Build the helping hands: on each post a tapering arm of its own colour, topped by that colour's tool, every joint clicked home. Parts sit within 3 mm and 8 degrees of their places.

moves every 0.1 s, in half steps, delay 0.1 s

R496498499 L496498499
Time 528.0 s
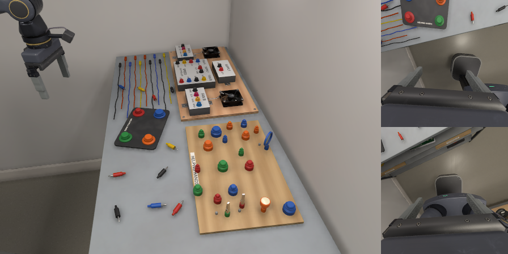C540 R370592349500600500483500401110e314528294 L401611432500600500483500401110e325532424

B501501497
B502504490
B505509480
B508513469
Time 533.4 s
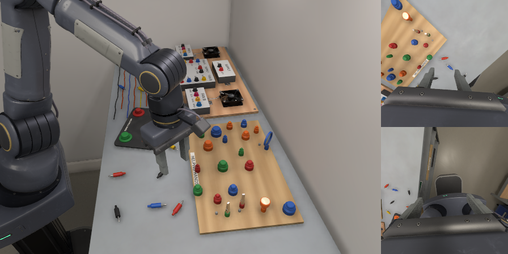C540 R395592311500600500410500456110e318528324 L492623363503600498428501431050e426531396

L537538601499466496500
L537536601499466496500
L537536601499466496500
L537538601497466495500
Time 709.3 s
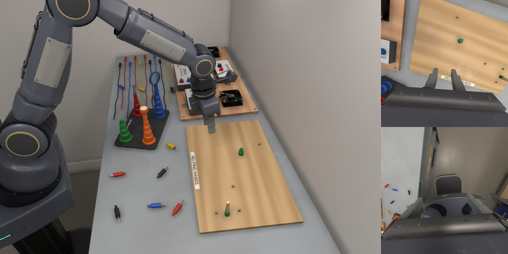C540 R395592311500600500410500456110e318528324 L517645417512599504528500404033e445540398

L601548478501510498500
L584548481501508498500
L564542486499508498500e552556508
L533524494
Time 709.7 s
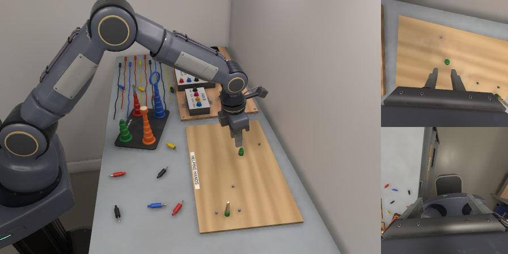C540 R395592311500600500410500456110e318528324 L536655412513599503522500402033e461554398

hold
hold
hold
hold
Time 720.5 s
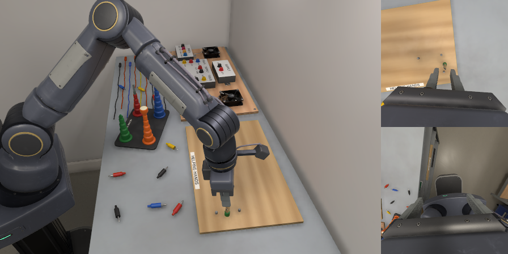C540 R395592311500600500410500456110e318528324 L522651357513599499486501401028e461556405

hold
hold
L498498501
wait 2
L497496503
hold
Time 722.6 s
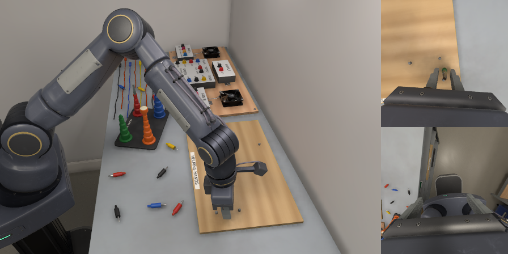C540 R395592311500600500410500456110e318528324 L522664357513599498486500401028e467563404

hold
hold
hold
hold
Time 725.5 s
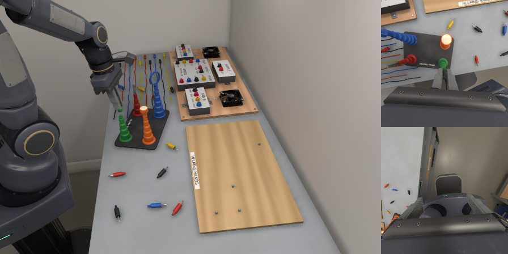C540 R395592311500600500410500456110e318528324 L442633434514599498486500401011e410527377

hold
hold
L498500501
L498506501
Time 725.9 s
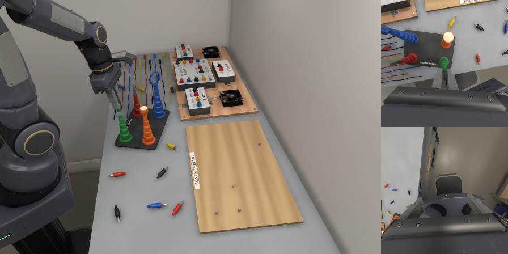C540 R395592311500600500410500456110e318528324 L442633434513599498486500401011e411527378

L498516501
L500520500
L498518499
L498514499
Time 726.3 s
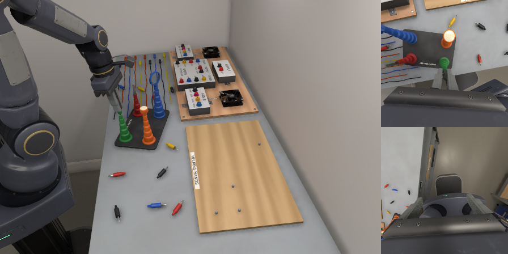C540 R395592311500600500410500456110e318528324 L442636434513599498486500401011e412527380

L498510499
L498512501
L498516501
L498518499
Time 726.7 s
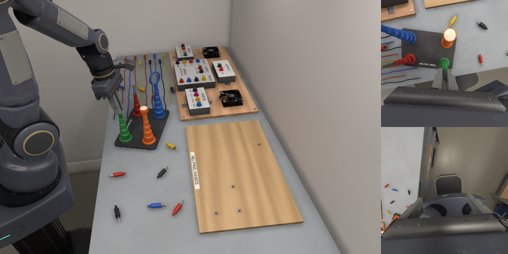C540 R395591311500600500410500456110e318528324 L442638434514599498486500401011e414527381

L498520499
L498518499
L500520500
L500518500
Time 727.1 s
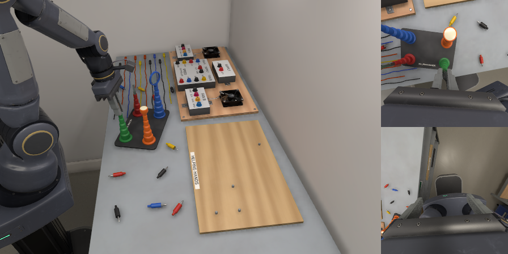C540 R395592311500600500410500456110e318528324 L442639434514599498486500401011e414527383

L500512500
L498504499
L498498499
L498494499
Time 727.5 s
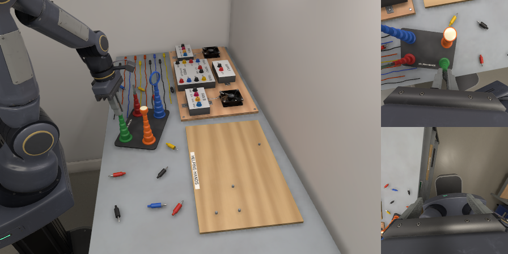C540 R395592311500600500410500456110e318528324 L442639434514599498486500401011e414528382

hold
hold
L498494499500500500514
hold
hold
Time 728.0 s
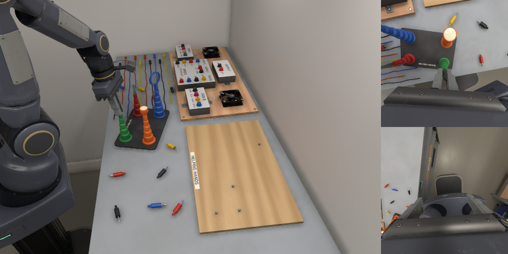C540 R395591311500600500410500456110e318528324 L442639434513599498486500401011e414528382

hold
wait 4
L498500499
hold
hold
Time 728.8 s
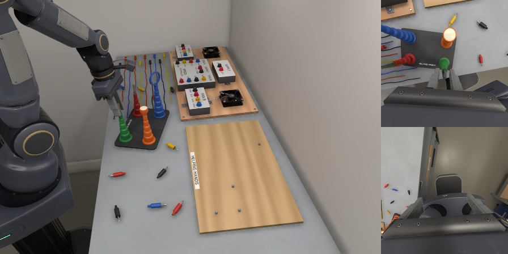C540 R395592311500600500410500456110e318528324 L442639434513599498486500401025e414527382

L498494499500496500540
L498486499501490498540
L500478500501478498540
L500474500501470498540
L500468500501464498540
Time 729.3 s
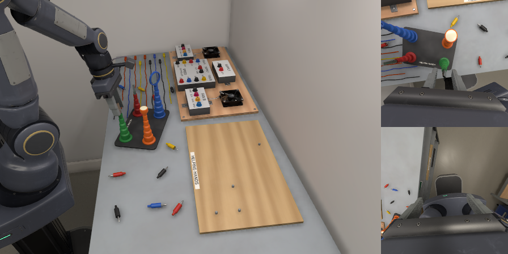C540 R395592311500600500410500456110e318528324 L442636434514599499493500400043e412527379

L500464500501464498540e472500472
L502460499500462500538e470500471
L505458495500464500500e470500471
L509458490501462498500e469502471
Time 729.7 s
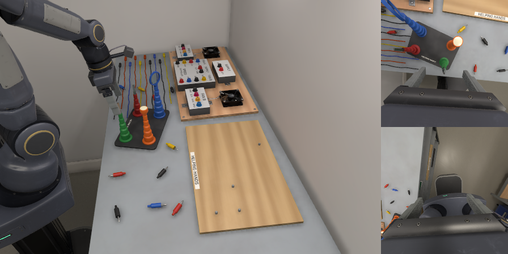C540 R395592311500600500410500456110e318528324 L443629434514599503519500402101e407527374

L512460487501464498500e473504470
L514462485501464498500e474504472
L517462484501464498500e475504477
L514466485501464498500e476504483
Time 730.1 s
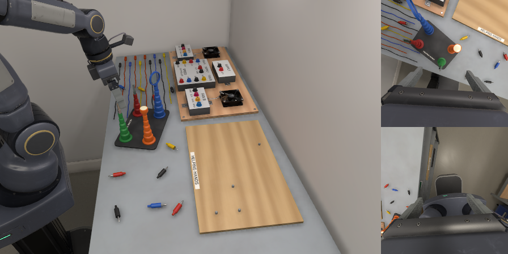C540 R395592311500600500410500456110e318528324 L445621431514599508544501410110e401528367

L514470487499462498500e478504488
L511472489499462498500e487504486
L509476490501464498500e491502487
L506482491500470500500e489502493
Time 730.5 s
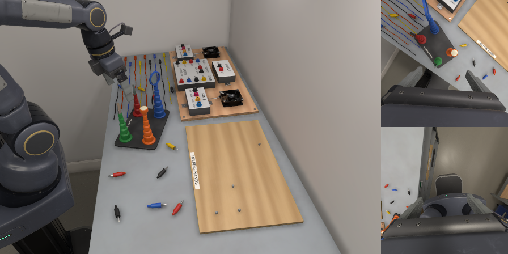C540 R395592311500600500410500456110e318528324 L449615429513599511566500425110e397529364

L506486493500476500500e493502496
L502490499
L498496499500496500500
hold
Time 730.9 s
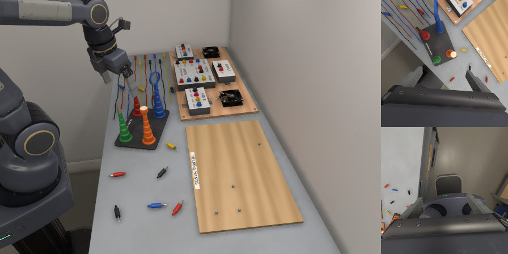C540 R395592311500600500410500456110e318528324 L450612427510599514578500437110e395529363

hold
hold
hold
hold
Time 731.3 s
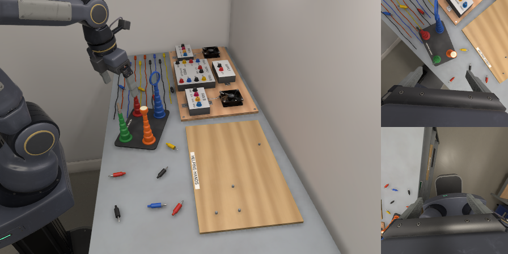C540 R395592311500600500410500456110e318528324 L450612427510599514578500437110e395529363

hold
hold
hold
hold
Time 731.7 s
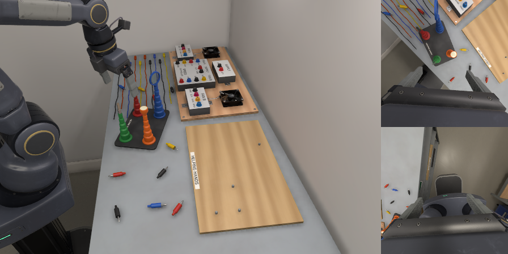C540 R395592311500600500410500456110e318528324 L450612427510599514578500437110e395529363

done
